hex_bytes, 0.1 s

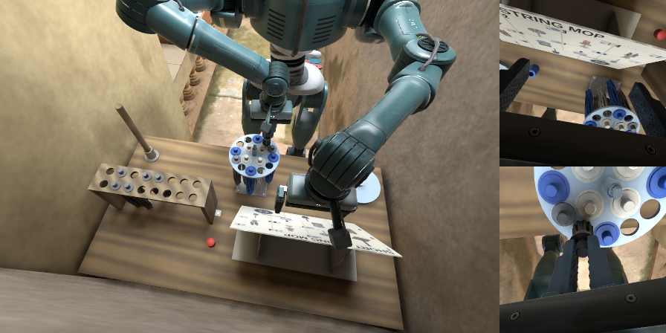R 66 578 442, 0 100 1, -100 0 1, 12. L 128 468 153, 1 100 0, -99 1 14, 110. Base. Camera 841, 1 87 49, 100 -2 0

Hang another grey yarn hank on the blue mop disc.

802800846800800800FF5800800800800800800000800800800
